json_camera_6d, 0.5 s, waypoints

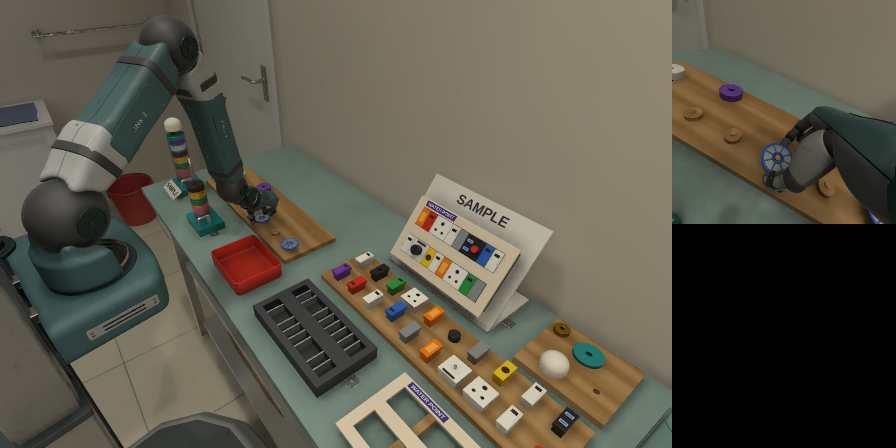R -223 -24 1214, -23 57 79, 79 -36 50, 29, tips 15 16 124, 15 76 125, 7 44 68. Base. Camera 718, -1 -81 -58
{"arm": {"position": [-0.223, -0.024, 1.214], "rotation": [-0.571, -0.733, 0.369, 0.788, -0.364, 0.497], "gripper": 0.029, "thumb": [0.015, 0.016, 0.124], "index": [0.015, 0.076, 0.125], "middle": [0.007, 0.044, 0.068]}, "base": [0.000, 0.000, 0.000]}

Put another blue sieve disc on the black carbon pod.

{"arm": {"position": [-0.244, -0.067, 1.186], "rotation": [-0.599, -0.720, 0.351, 0.763, -0.381, 0.522], "gripper": 0.014, "thumb": [0.015, 0.024, 0.124], "index": [0.016, 0.069, 0.125], "middle": [0.007, 0.044, 0.065]}, "base": [0.000, 0.000, 0.000]}
